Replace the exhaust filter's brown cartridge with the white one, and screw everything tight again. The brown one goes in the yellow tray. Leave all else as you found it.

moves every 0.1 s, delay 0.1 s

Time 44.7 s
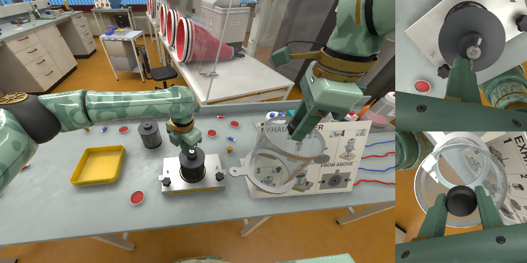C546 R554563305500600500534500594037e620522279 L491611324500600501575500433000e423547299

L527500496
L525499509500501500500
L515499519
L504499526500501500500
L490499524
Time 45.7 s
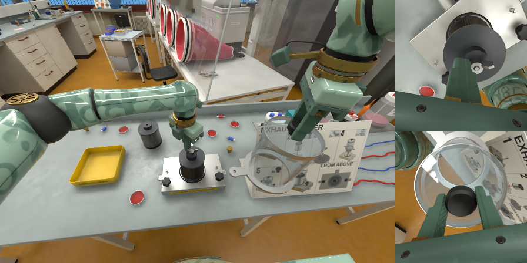C546 R554563305500600500533500594037e620522279 L490611329501600500573500431000e424548299

L509499475500501500500
L520499482
L527499494499501500500
L527499507
L517499518
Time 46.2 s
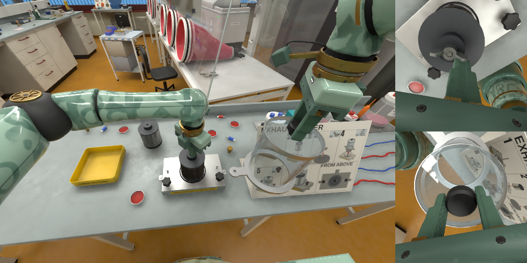C546 R554563305500600500534500594037e620522279 L499611324500600500572500431000e431547300

L506499525500501499500
L491499524
L480500518501501500500
L473500505
L473500492
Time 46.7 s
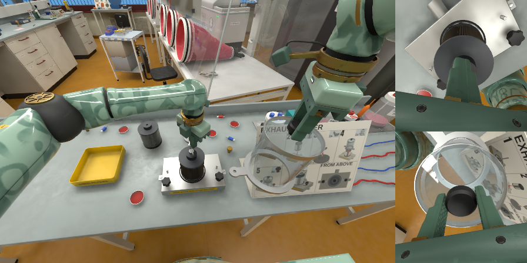C546 R554563305500600500534500594037e620522279 L494611333500600500571500429000e429548300

L482499480500501500500
L492498474
L498491481
L500485493
L506488502
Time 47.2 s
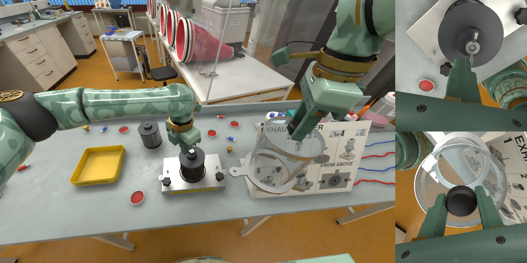C546 R554563305500600500534500594037e620522279 L489608325500600500570500429000e421545299

L511496504500500500540
L513499505
L513499505
L508499503
hold
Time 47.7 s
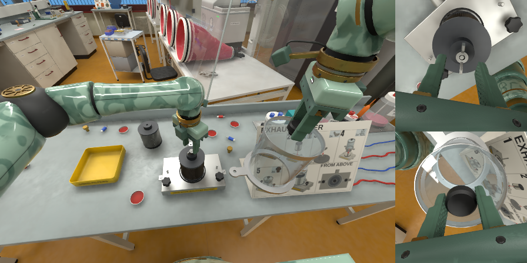C546 R554563305500600500534500594037e620522279 L495607328500600500570500429040e428544300

hold
hold
hold
L500505500500493500500
L499511500500488500500
